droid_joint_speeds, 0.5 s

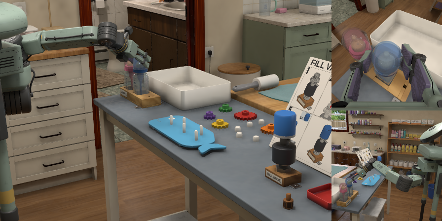R joints -66 102 75 119 -54 -81 104, 819 91 166, 78 26 -56, 32 -95 0, 56. Torso joints 611. Base. Camera -526 -1540 642, 64 71 -31, 73 -68 -3

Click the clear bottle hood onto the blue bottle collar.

[-0.01, 0.01, 0.06, 0.03, 0.03, 0.03, -0.05, 0.40, 0.000, 0.000, 0.000, 0.000]
